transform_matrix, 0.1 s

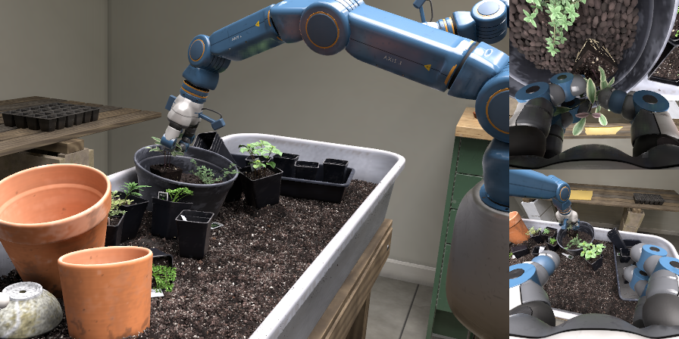R 448 146 406, 55 77 -31, 81 -59 -4, 78, tips 0 -51 116, 15 49 117, -15 49 117. L 585 580 169, 19 29 -94, -82 57 1, 9, tips 0 16 107, 17 -17 109, -15 -15 109. Camera -673 929 455, 89 -39 -25, -39 -92 6
right matrix: 0.213 0.808 0.549 0.448 0.234 -0.588 0.774 0.146 0.949 -0.037 -0.314 0.406; gripper: 0.078; thumb: 0.000 -0.051 0.116; index: 0.015 0.049 0.117; middle: -0.015 0.049 0.117
left matrix: -0.532 -0.824 0.194 0.585 -0.771 0.566 0.293 0.580 -0.351 0.006 -0.936 0.169; gripper: 0.009; thumb: 0.000 0.016 0.107; index: 0.017 -0.017 0.109; middle: -0.015 -0.015 0.109

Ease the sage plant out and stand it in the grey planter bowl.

right index: 0.015 0.050 0.117
left matrix: -0.505 -0.839 0.204 0.585 -0.783 0.545 0.302 0.580 -0.364 -0.007 -0.931 0.166; gripper: 0.000; thumb: 0.000 0.014 0.105; index: 0.014 -0.014 0.109; middle: -0.015 -0.014 0.108
